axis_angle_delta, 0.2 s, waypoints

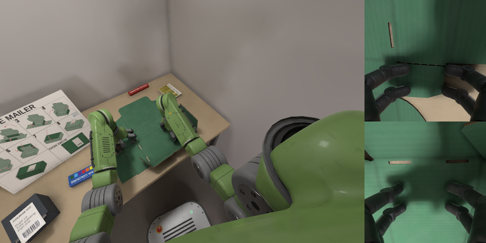R 515 -146 14, 0 0 -100, -97 -24 0, 67, tips 18 -42 143, 18 41 143, -18 41 143, -18 -41 143. L 558 103 3, 3 -11 -99, -23 97 -12, 49, tips 18 35 132, 18 -30 130, -18 -30 131, -18 34 131. Base. Camera 92 -28 720, 54 -24 -81, -41 -91 0

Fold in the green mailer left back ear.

right position: -0.3 0.0 -2.0; rotation: -0.43 -0.52 -0.74 0.3; gripper: 5.2; thumb: 0.0 0.1 0.0; index: 0.0 -0.8 0.1; middle: 0.0 -0.5 0.2; ring: 0.0 -0.8 0.2
left position: 0.2 -0.4 0.5; rotation: -0.33 0.40 -0.85 0.8; gripper: 3.2; thumb: 0.0 -0.7 -0.2; index: 0.0 0.6 -0.2; middle: 0.0 0.6 -0.2; ring: 0.0 -0.8 -0.2
base: 0.0 0.1 -0.1
